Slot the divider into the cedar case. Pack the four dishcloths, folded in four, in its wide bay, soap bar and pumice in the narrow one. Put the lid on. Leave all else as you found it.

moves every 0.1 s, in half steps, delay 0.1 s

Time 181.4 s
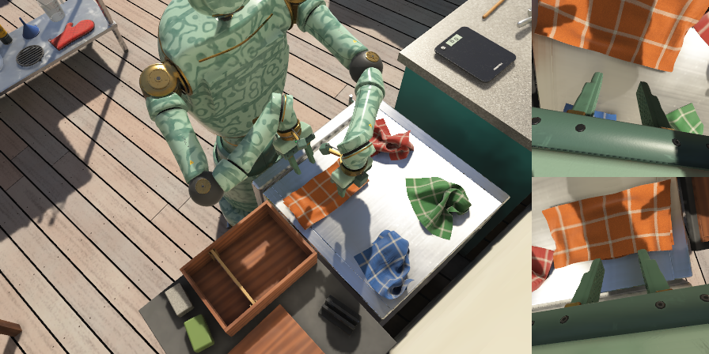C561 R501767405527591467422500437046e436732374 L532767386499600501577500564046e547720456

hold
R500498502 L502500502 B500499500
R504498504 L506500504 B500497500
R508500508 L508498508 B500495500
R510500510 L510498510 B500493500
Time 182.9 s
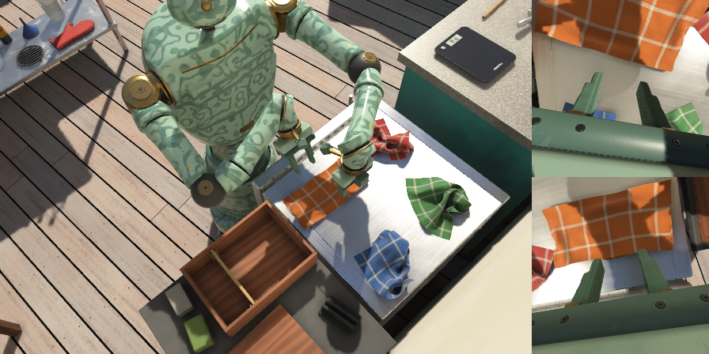C561 R502767405527591467422500437046e438731372 L533767386499600500577500564046e546722457

R522498520 L522498520 B500485500
R522500520 L522500520 B500485500
R522500520 L522500520 B500486500
R518498518e518506518 L520500518 B500487500
R516498516 L516498514 B500489500
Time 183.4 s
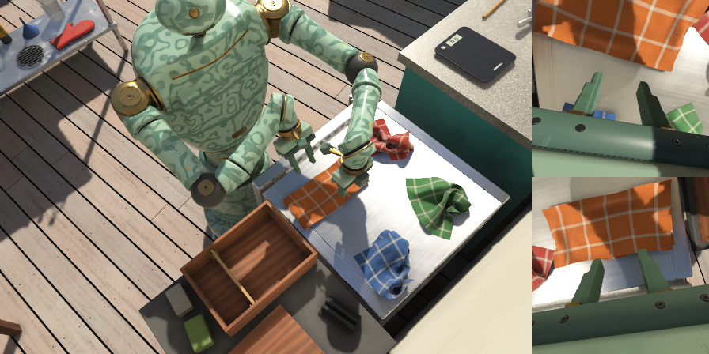C561 R501767405527591467422500437046e438730372 L533767386499600500577500564046e544722457

R514500514 L514498512 B500490500
R512500510 L512498510 B500492500
R508498508 L510500510 B500494500
R506498506 B500496500
R504498504 L504498504 B500497500
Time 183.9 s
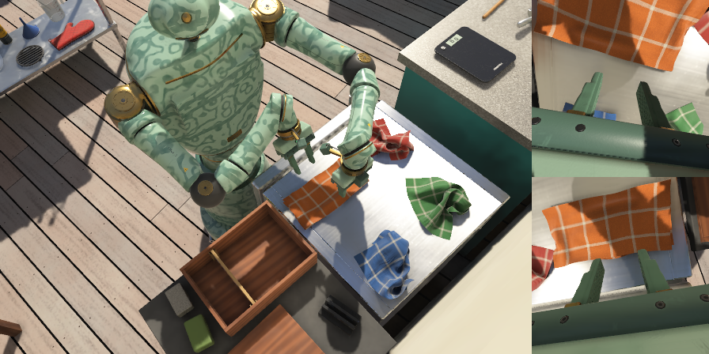C561 R501767405527591467422500437046e438731372 L532767386499600500577500564046e542722457

hold
hold
hold
hold
R508518502500500500497 L490518500500500500497
